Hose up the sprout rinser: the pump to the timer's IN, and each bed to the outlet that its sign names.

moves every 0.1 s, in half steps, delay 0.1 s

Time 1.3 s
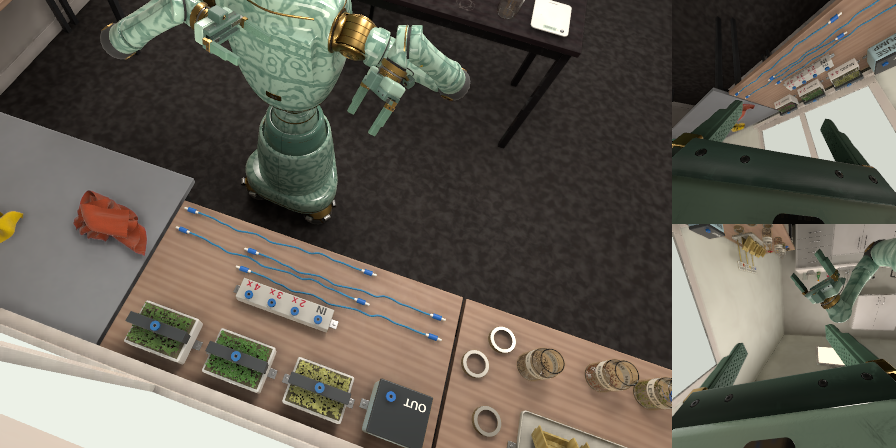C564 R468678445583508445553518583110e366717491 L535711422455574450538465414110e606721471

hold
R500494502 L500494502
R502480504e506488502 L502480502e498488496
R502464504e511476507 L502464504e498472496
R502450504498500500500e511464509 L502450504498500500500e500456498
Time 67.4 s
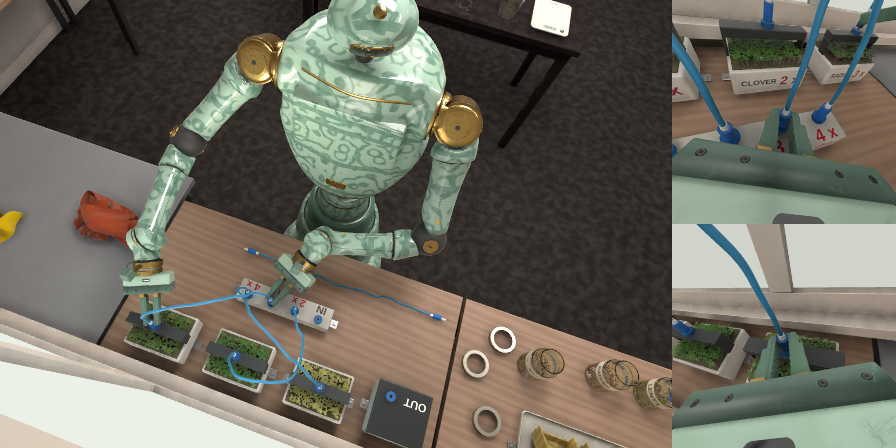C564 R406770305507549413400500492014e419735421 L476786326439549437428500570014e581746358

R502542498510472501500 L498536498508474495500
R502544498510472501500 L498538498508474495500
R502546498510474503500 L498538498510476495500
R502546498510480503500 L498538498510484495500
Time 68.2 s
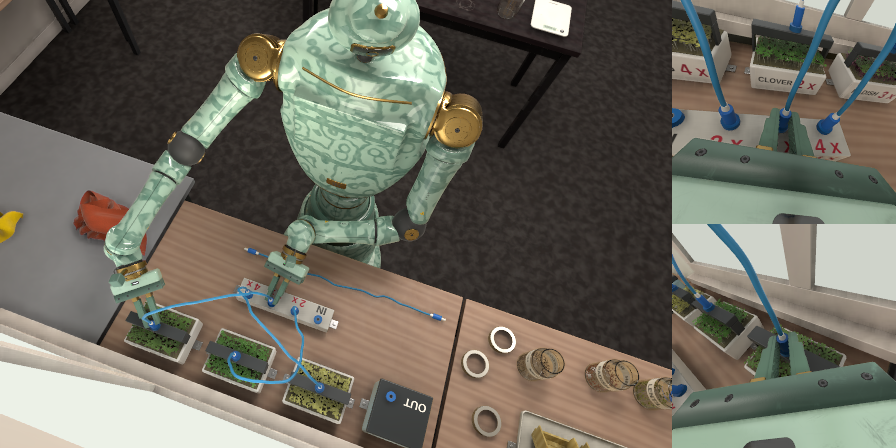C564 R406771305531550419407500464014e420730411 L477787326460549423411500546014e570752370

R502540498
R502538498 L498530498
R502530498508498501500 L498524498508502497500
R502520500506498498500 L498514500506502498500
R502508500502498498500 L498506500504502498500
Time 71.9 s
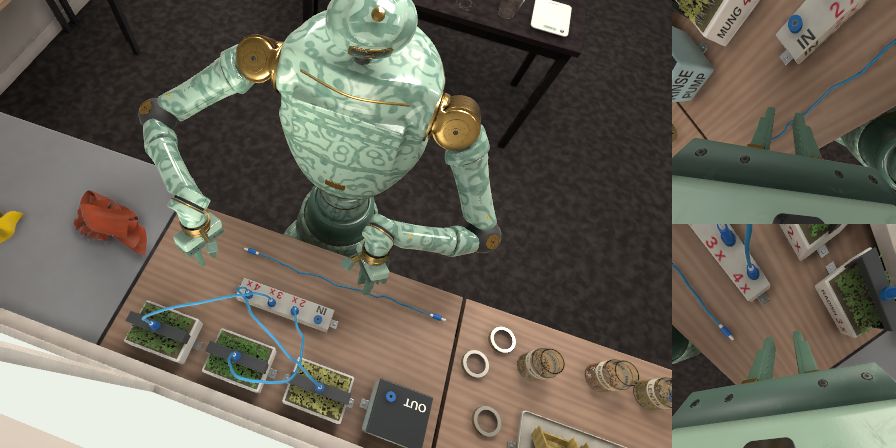C564 R437765348501597476436483426026e405717426 L542774332493594468474530592026e617738357

R554518532522488522500 L582504485513520469500
R554522532522486522500 L580506484513520469500
R552524532522486522500 L580510484513520469500
R552526530522488522500 L580510484513520469500
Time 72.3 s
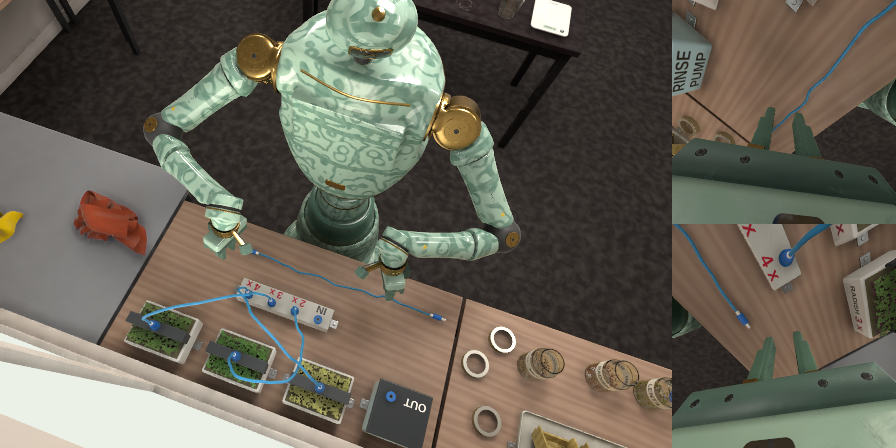C564 R449769355487599491446485417026e409719415 L559775329509597476495525597026e625730355

R550530528522488522500 L580512484513520469500
R548534528522488522500 L578516484513520469500
R544540526522488522500 L576522484511520469500
R540544523520488522500 L572526484511522469500
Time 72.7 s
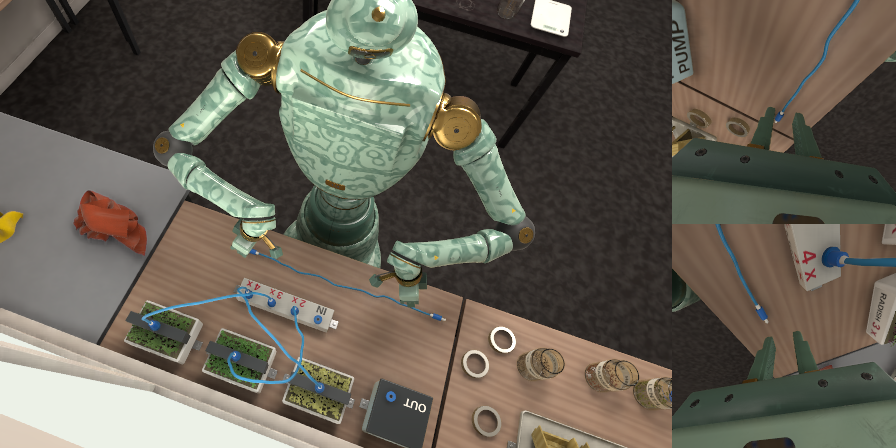C564 R459776361471596505455491411026e417720402 L576778325527594482515515598026e631724355

R533548519518488520500 L561534487510520471500
R525548514517490517500 L551538488510516475500
R515540509513494513500e538510475 L537534493505512482500
R508524505507496507500e521502484 L520524496503506490500
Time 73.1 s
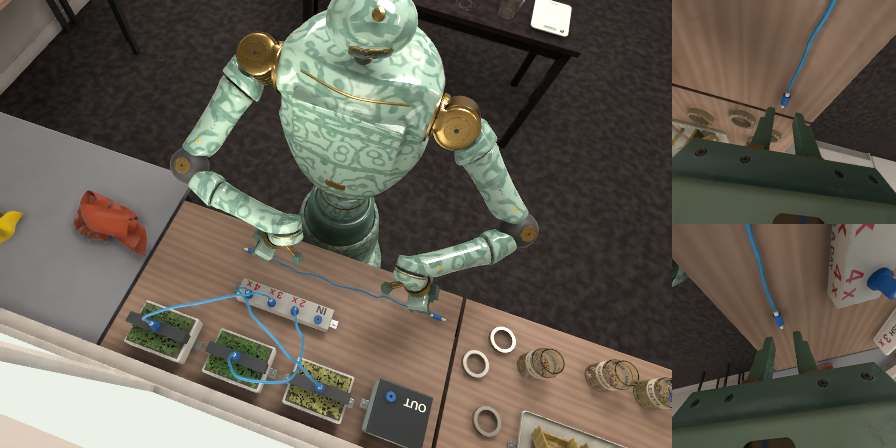C564 R466786365456589515464498407026e429722393 L589785322544588484531502595026e632724356

R504512502 L508512499
L500504500
hold
hold
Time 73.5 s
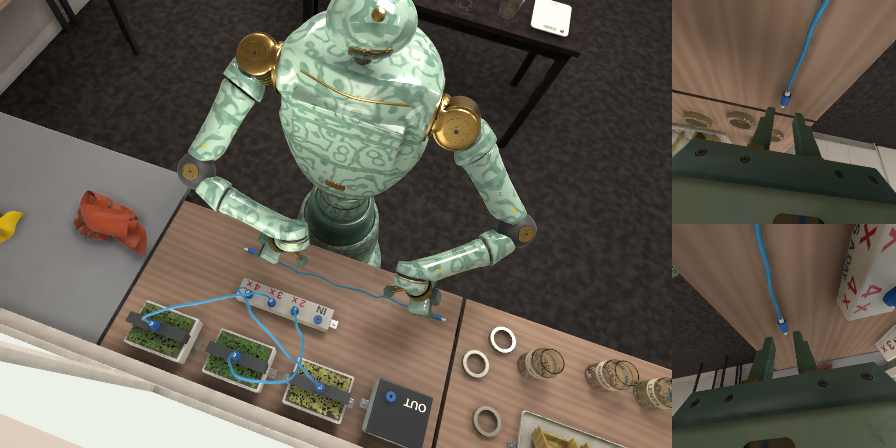C564 R467789365453587517466500406026e432723391 L592789321547587483533500594026e632725356

R496506502 L504506500
R492514503 L506516500
R485526507500498500500 L512528499
R481534510 L516536497500502500500
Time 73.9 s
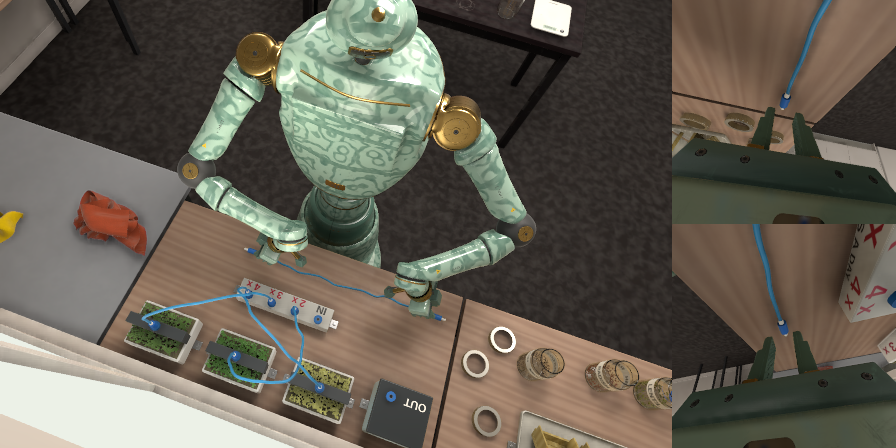C564 R466791366453587517466500406026e432724392 L593791321547587484533500594026e632726357

R481538512 L518538495
R481536510 L518538495
R483530507 L514532495
R486524505 L512524497
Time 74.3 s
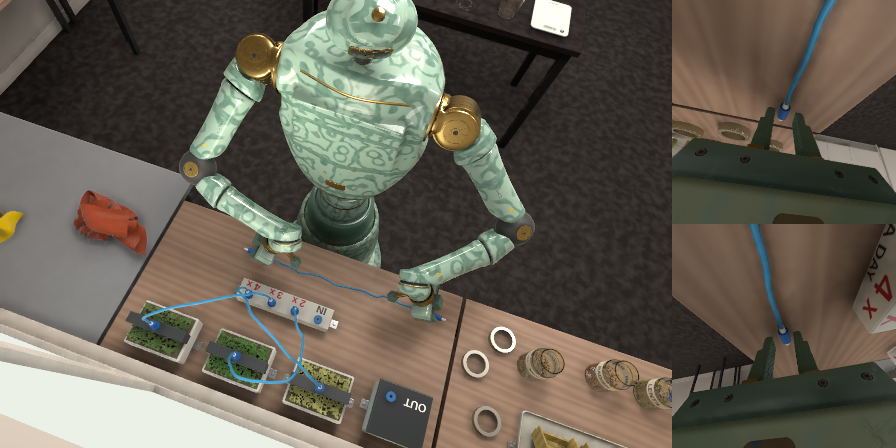C564 R462800368453587517466500406026e430730398 L597800320547587483534500594026e632728359

R490516503 L510516499
R496510504 L506510498
R498504502 L504504498
hold
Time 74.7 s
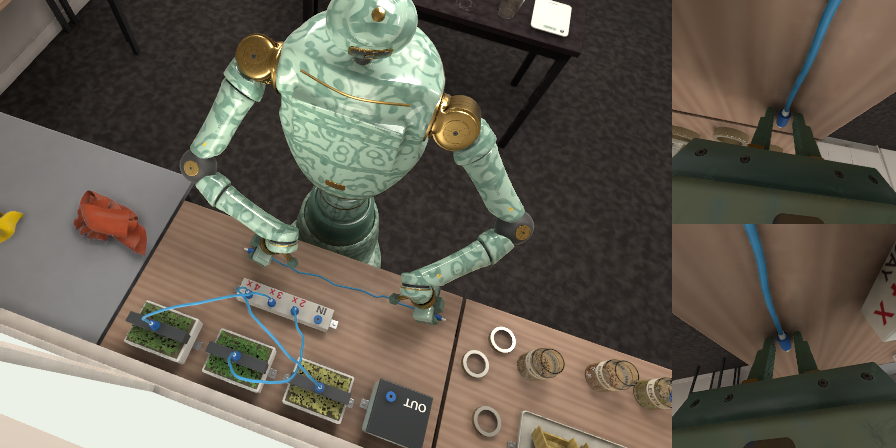C564 R460802369453587517467500406026e430731399 L598803320547587483534500594026e633728360

hold
R502500500500500500474 L500500500500500500474
hold
hold
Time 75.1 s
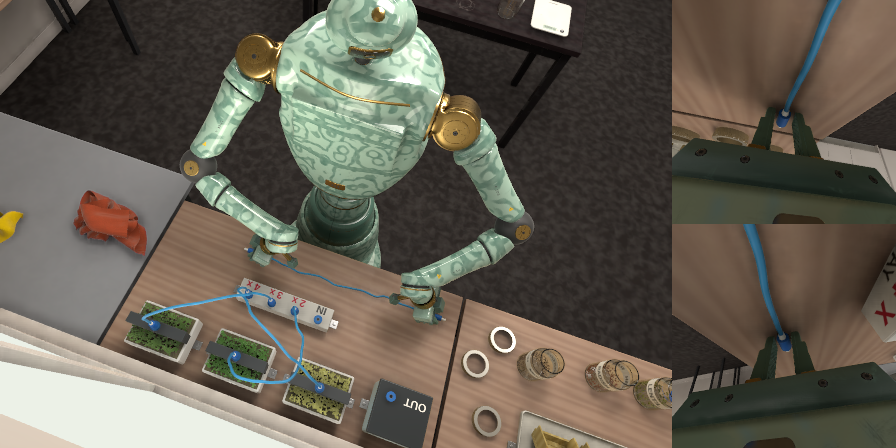C564 R460803369453587517467500406015e430731399 L599803320547587484534499594014e633728360

hold
L500500500
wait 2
R502488500 L500490502
R504474498498500498500 L498476502500498504500
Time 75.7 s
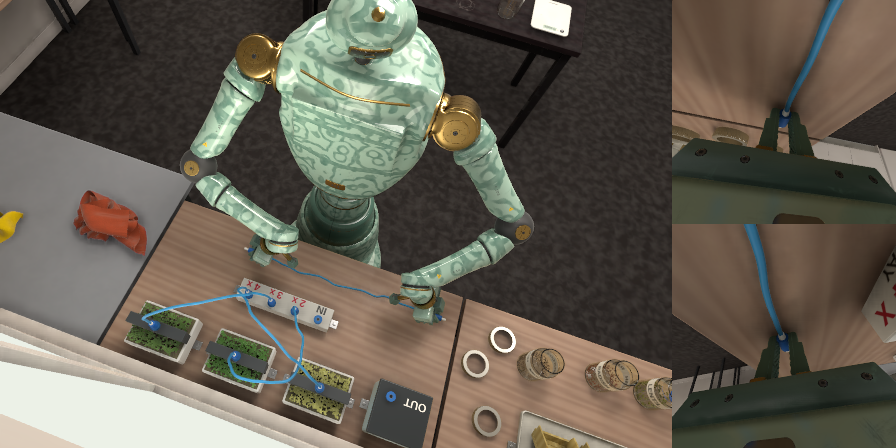C564 R460802369453587517466500406014e430731399 L598803320547587483534500594014e633728360

R506454497493504493500 L494458500497494510500
R510438495487508489500 L490442499495490516500
R513428493481514484500 L488432499494486524500
R517428489477516482500e465470511 L486430497492482529500
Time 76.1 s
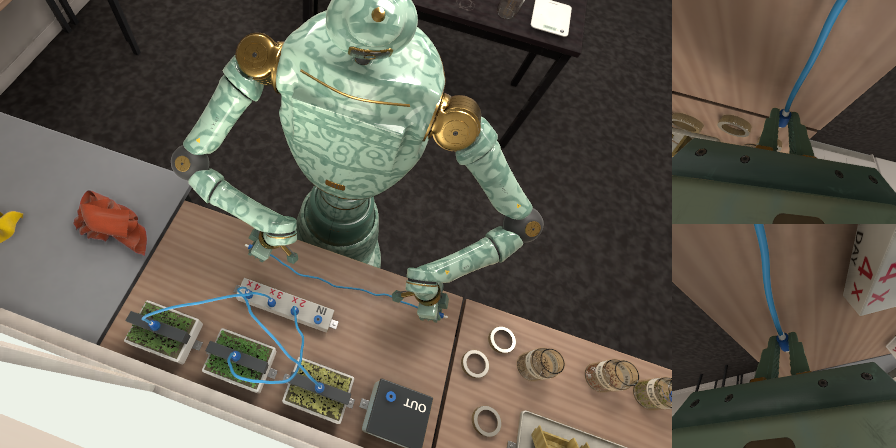C564 R462792368459590512463495407014e426726399 L597793319540590483529505596014e636724359

R521428486476518480500 L485432493491482531500
R523428484474518478500 L483432489491482533500
R526430480476516478500 L481434484491480533500
R528434476476516480500 L478434480491480533500
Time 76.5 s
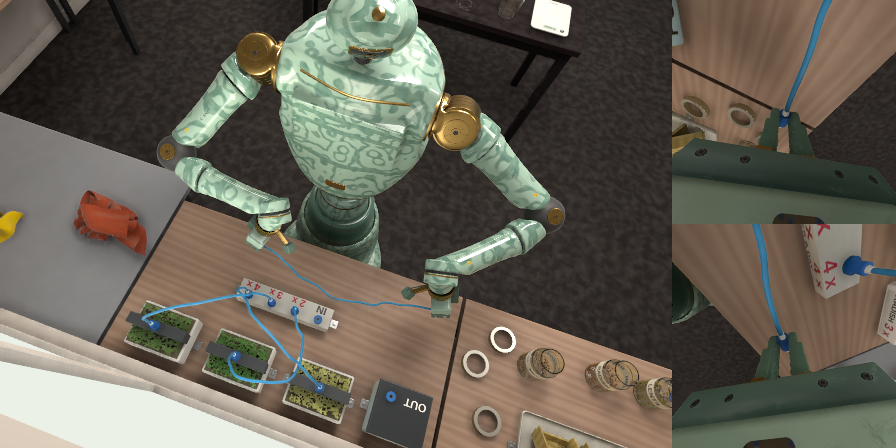C564 R466777364474596499450486415014e419720401 L594779317521596481513516598014e644713361

R533436471474518480500 L476436476491482533500
R535440469474518478500 L474438472491482533500
R539444465474516478500e500498496 L473442468491482533500
R543450461476516478500e509506493 L469446465491482533500
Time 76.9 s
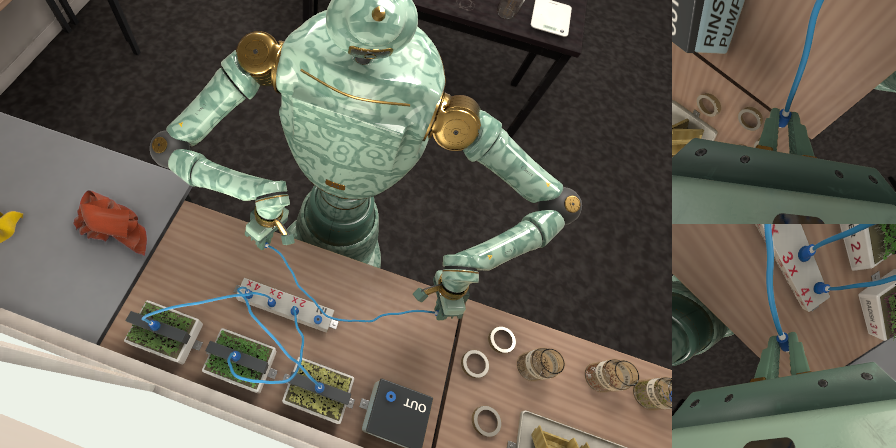C564 R473763358487598483437479425014e416715400 L588765312501597477494523597014e649704362

R546456456474518478500 L467450461491480533500e504492502
R548460454474518478500 L465454457491480533500
R550468452474516478500 L464460453491482533500
R550474448474516478500 L462462449489482533500
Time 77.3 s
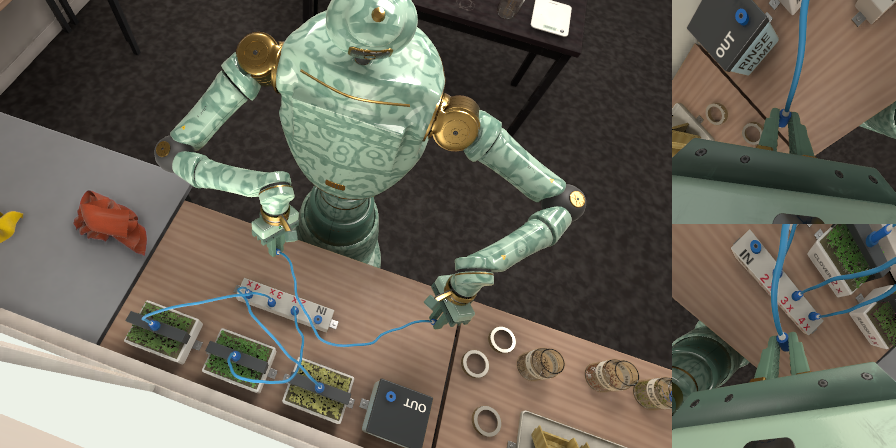C564 R484754347500593464423477440014e420718397 L580754302479593469472525593014e650702362

R551486446474516478500 L462470447489482531500
R553494444474518480500 L460476447489480533500
R551504444472518480500 L458482444489480533500
R551514446472516478500 L459490442489482533500
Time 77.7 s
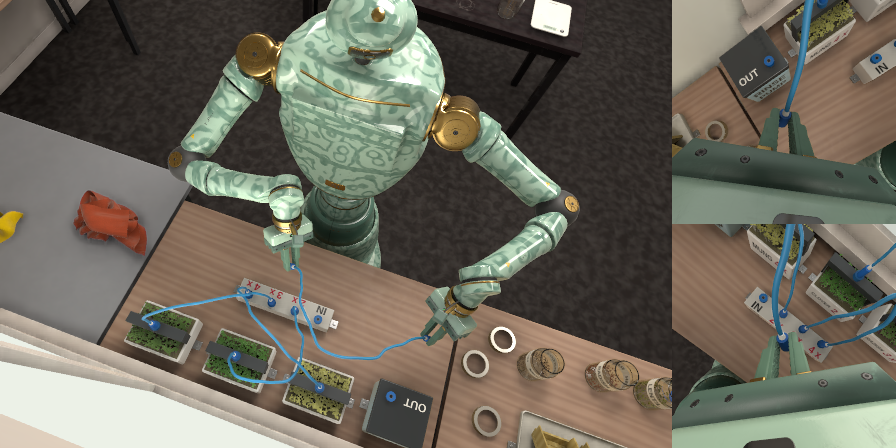C564 R494752336507586449414479453014e426722395 L573749292465585460456523587014e648705361

R547526446472516478500 L459498440489482533500
R542534447474516478500 L459504442489480533500
R538542453474516478500 L460514445489480531500
R534550457472518478500 L460520445489482531500
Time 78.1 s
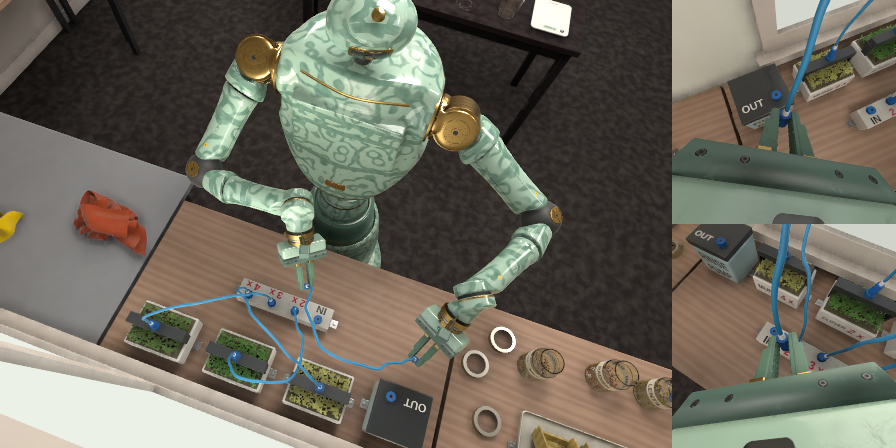C564 R503758325513573433407486467014e434732397 L564749279453572449440516578014e642714358

R527560460472518480500 L462530447489482533500
R523566464474516480500 L466538451489480533500
R518568471477514482500e530532525 L471546460492482527500
R512562479481512484500 L475548468492486521500
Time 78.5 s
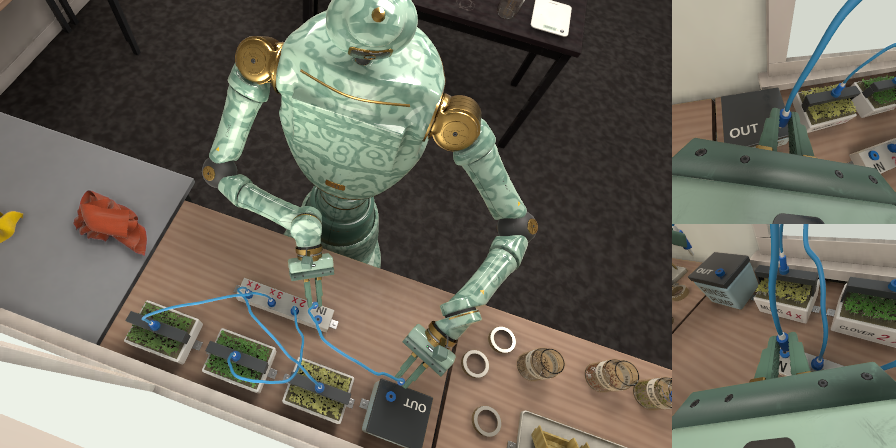C564 R509770316513557419402496481014e442741402 L557756268446557438427505568014e633726358

R507552487487506491500 L482540478495492514500e461542509
R504536494494502496500 L489528489498496506500e475526506
R502520498 L494516496
L498506500
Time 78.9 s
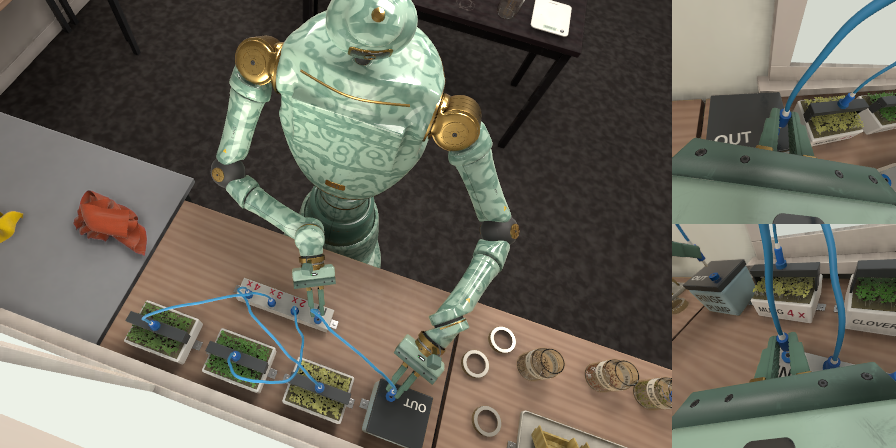C564 R510779313513550414401500486014e446745405 L554764264445550433423500564014e625735360

hold
hold
hold
hold
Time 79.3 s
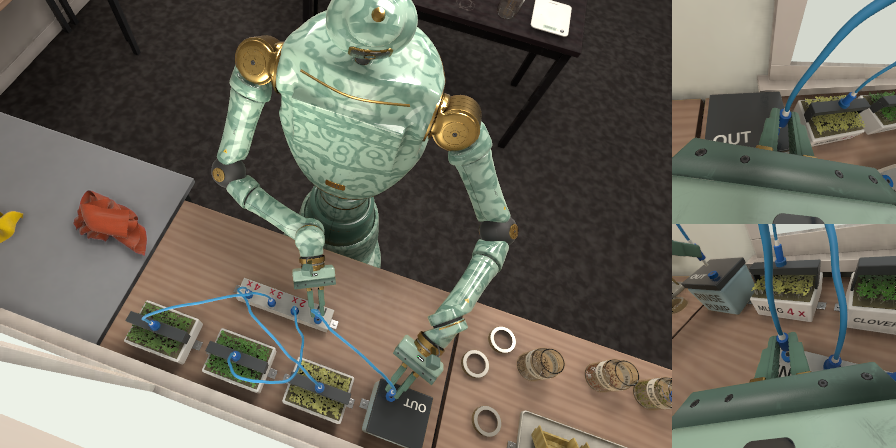C564 R510780314513550414401500486014e447745405 L554764264445550433423500564014e625735360

hold
hold
R500500500 L502502500
R500504500 L504504498
R502508500498500500500 L506510495
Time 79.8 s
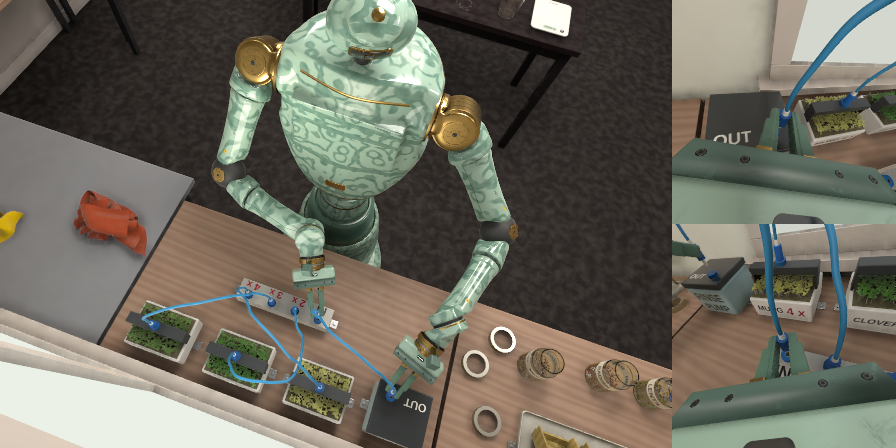C564 R510780313512550414401500486014e447745405 L554764264445550433423500564014e625735360

R504514500 L508516495498500500500
R502518498 L506520497
R502520498 L504524498
R500522500 L502524498502500500500
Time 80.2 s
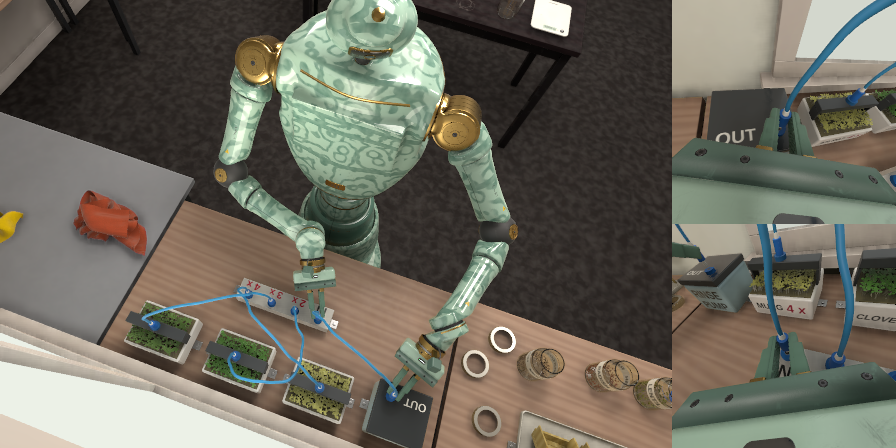C564 R511783313512549414401500486014e448746405 L555768263445550433423501564014e625735360

R500524500502500500500 L500524500
R498526500504504500500 L500526500502504498500
R498532500506508502500 L500534500504508496500
R498530500506516500500 L500534500506516495500
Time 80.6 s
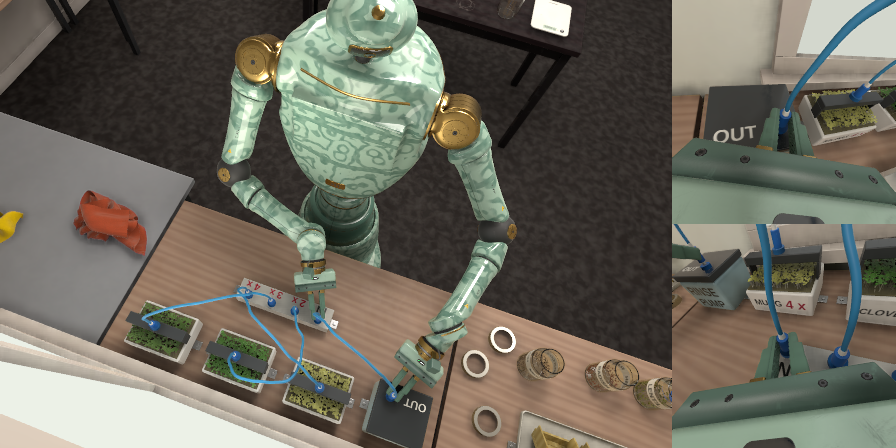C564 R511786313511549413401500487014e450747406 L556771263443549434424501565014e624735359

R498532500508522501500e540514503 L500536500507522493500
R498534498510526499500 L500538500509526493500
R496536498510526499500 L500540498509528493500
R496538498510526499500 L500540498507528493500
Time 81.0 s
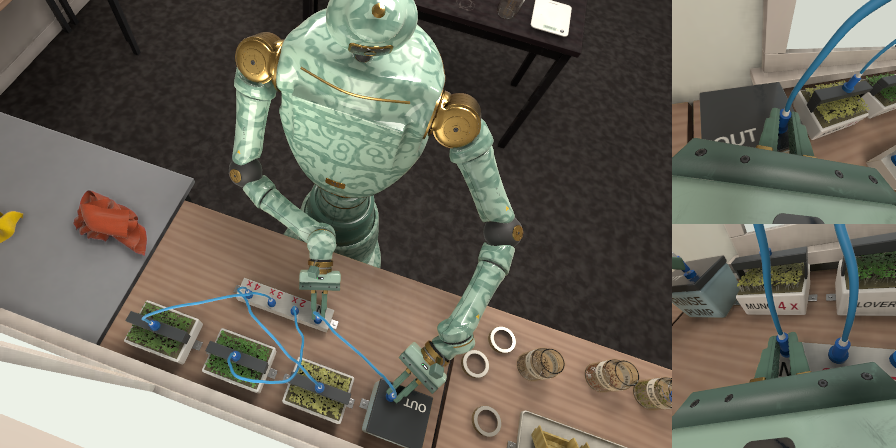C564 R511787313495548413400500506014e460750407 L555771263432549445437500578014e625730355

R496538498510524499500 L500542498505524492500
R496536498510520499500 L500542498505518490500
R496534498510514499500 L500540498507514491500
hold
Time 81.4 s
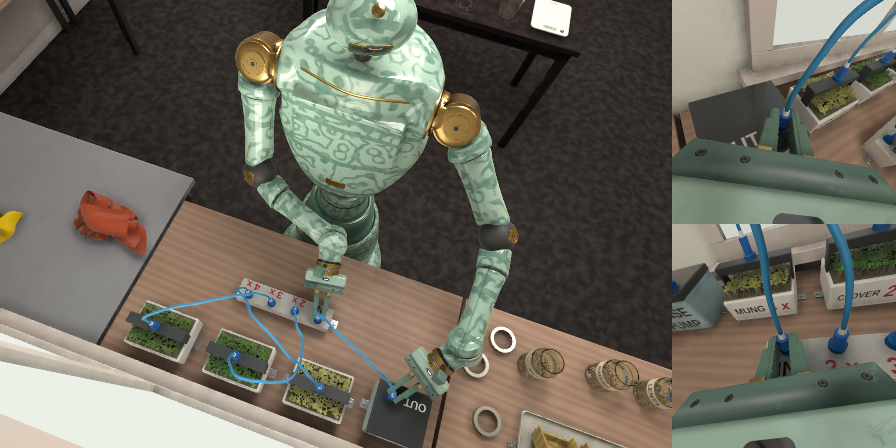C564 R511788313483548414402500519014e467752408 L555772263426549454448501585014e622731353

L500538498
hold
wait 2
R496524498 L500526500504502494500
R498516500506502497500 L500516500502502496500
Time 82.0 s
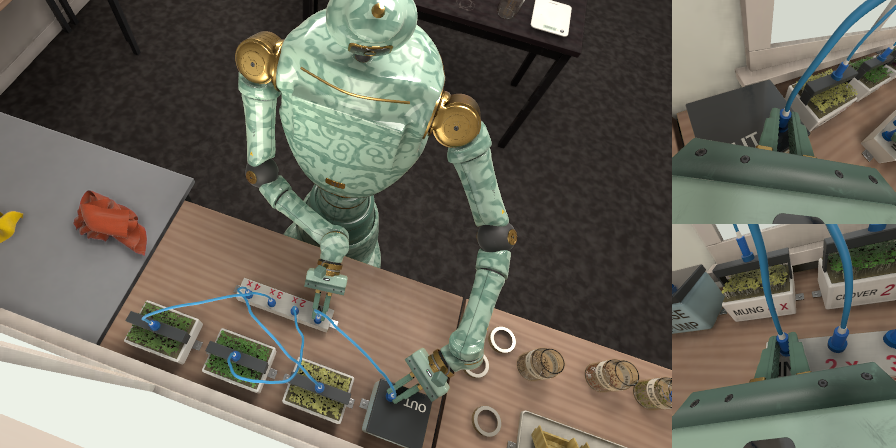C564 R511788313482548414402499520014e468752408 L555772263426550456449501586014e621731352

R498506500504500498500 L500506500502502498500
R498498500502500498500 L500498500500500500500
R498496500 L500496500
hold
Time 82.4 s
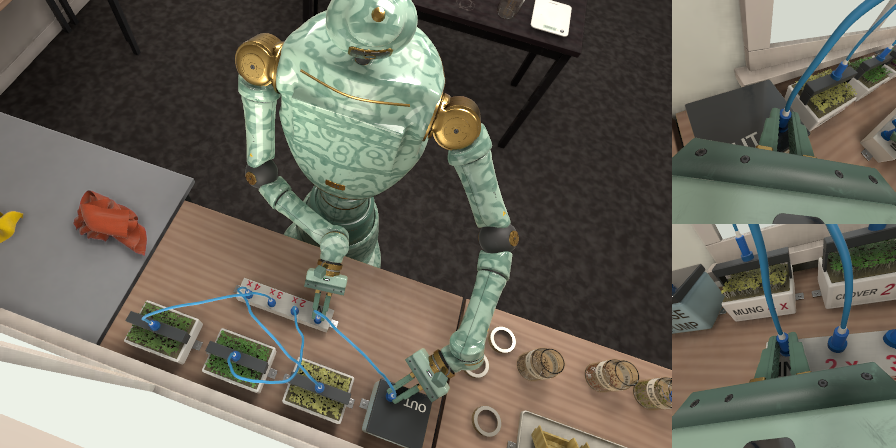C564 R511788313482549415402500520014e468752409 L555772263425550456450500586014e622731353

hold
R498496500498502500518 L502496500500500500518
hold
R500500502500500500500
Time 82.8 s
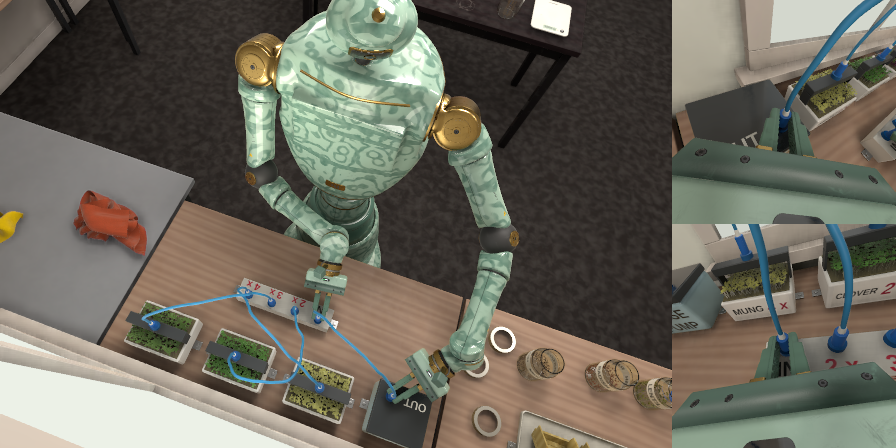C564 R511787313482549415402500521032e468752409 L555772262425550456450500586032e622730353

hold
R502500506e494500500 L504502504
R503498516e494502505 L511498509
R504494530500498500500e488508519 L525494516
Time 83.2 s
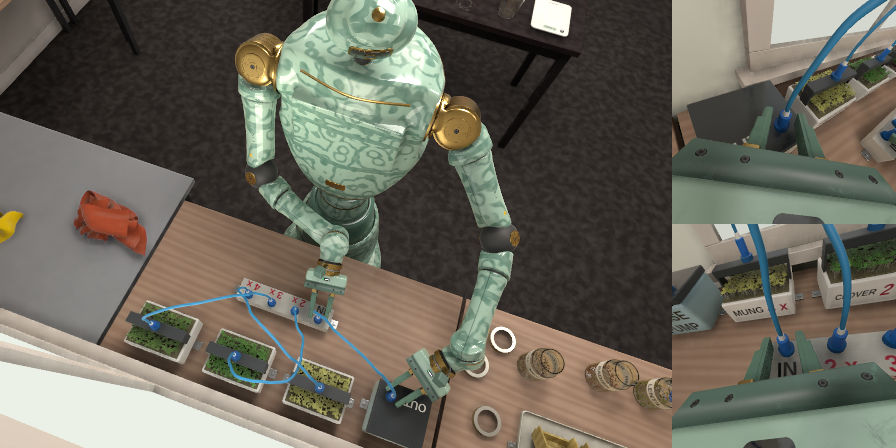C564 R511787313482549415402500521032e468752409 L556772263425550456450500586032e623730353

R506490549500496500500e483514533 L540490525
R505486561500490500500e469514542 L549486534
R501482566500484500500e452512544 L555480537
R494480568500478500528e438506543 L555476537500500500528
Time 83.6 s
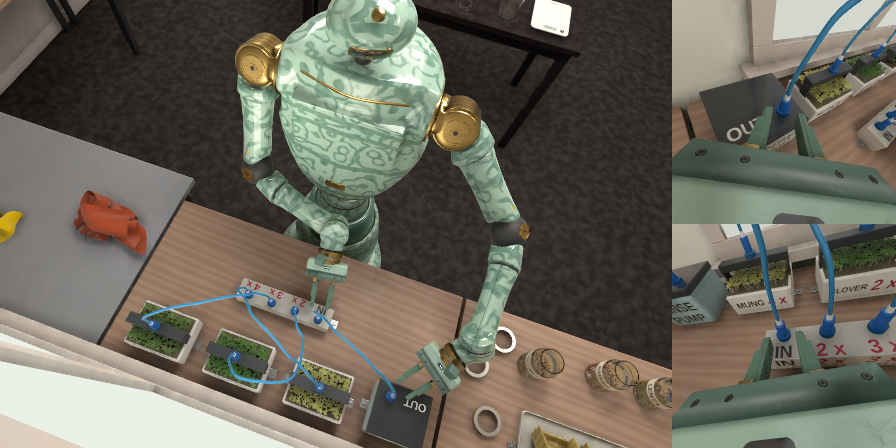C564 R512785322485549414401500517032e464755415 L563770267425550456449500586032e630728357

R490478567500476500500e430498540 L555474535
R487474561500476500500e427490534 L548470530500502502500
R483472557500476502500 L538472525
R482476545500480502500 L527478518
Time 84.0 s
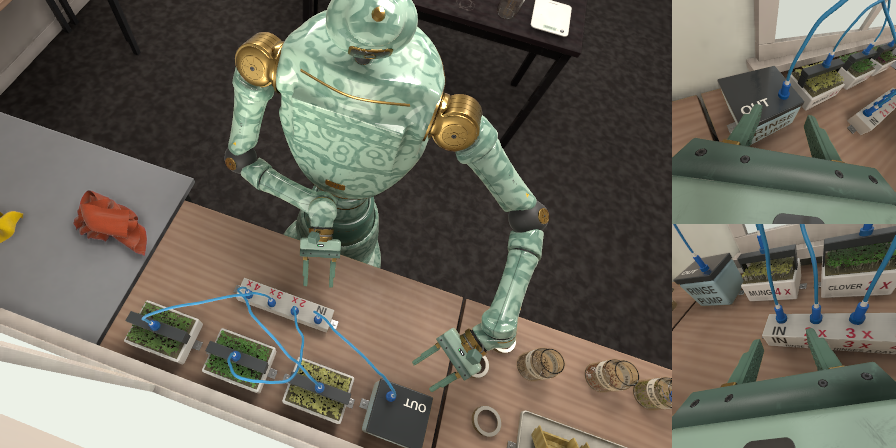C564 R510780336499549413400500501060e450754424 L575764274425550456449501586060e641722365

R484482529498486500500 L515486509
R491488515500492500500 L508494505
R496494506500496500500
hold
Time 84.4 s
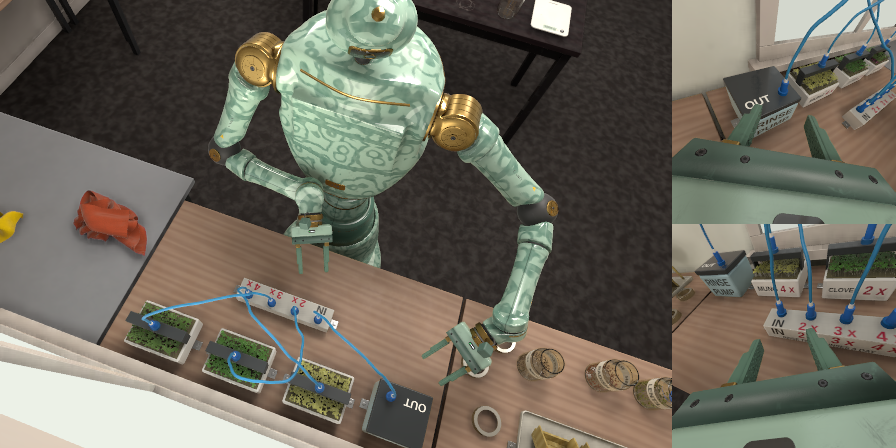C564 R507776343509549413401500490060e440752428 L579761277425550456450500587060e645719367

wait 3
R500500502
hold
hold
R500500500
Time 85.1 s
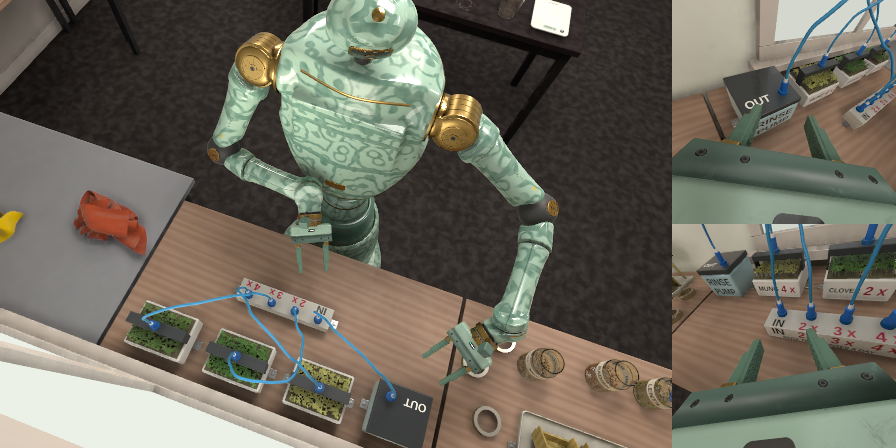C564 R507776344509549413401500489060e440752428 L579761277425549456450500587060e645719367

hold
hold
hold
hold
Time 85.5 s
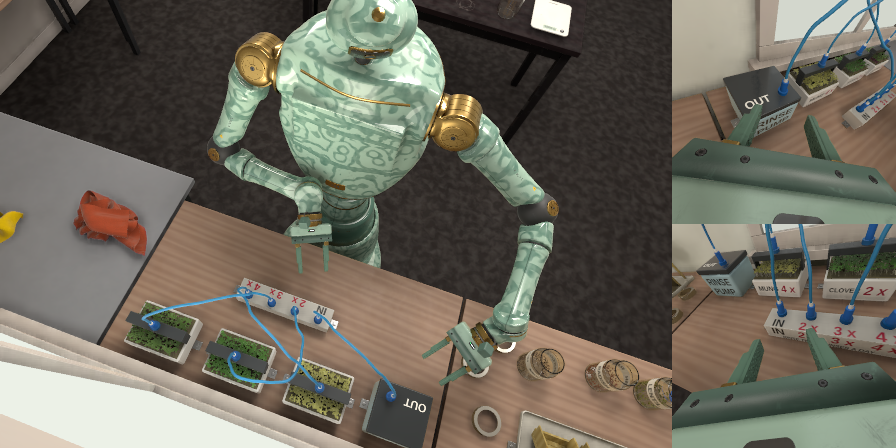C564 R507776344509549413401500489060e440752428 L579761277425549456450500587060e645719367

hold
hold
hold
hold
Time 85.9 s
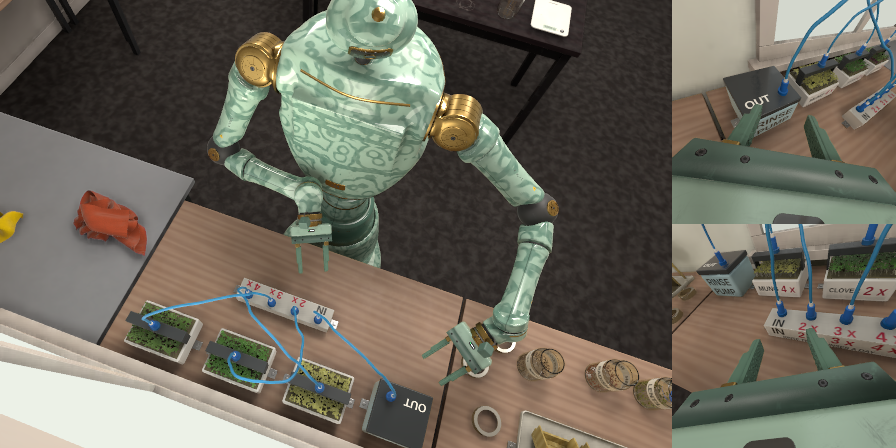C564 R507776344509549413401500489060e440752428 L579761277425549456450500587060e645719367

done
